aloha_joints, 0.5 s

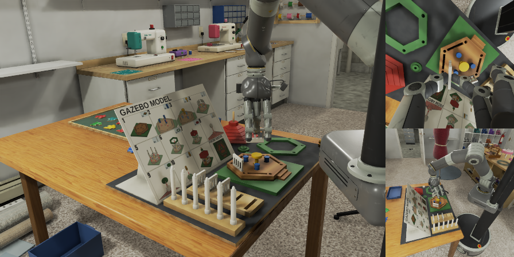R joints -75 44 -59 108 27 69 160, 492 261 153, -5 0 -100, -100 8 5, 2, tips 0 -14 175, 30 95 177, 0 12 178, -30 94 177. Torso joints 696. Base. Camera -574 468 527, 94 1 -33, -1 -100 -4
[-1.311, 0.764, -1.034, 1.888, 0.466, 1.208, 2.795, 0.01, 0.000, -0.014, 0.175, 0.030, 0.095, 0.177, 0.000, 0.012, 0.178, -0.030, 0.094, 0.177, 0.696, 0.000, 0.000, 0.000]

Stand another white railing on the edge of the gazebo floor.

[-1.230, 0.856, -0.980, 1.860, 0.565, 1.170, 2.799, 0.00, 0.000, -0.008, 0.173, 0.030, 0.095, 0.177, 0.000, 0.001, 0.173, -0.030, 0.094, 0.177, 0.696, 0.000, 0.000, 0.000]
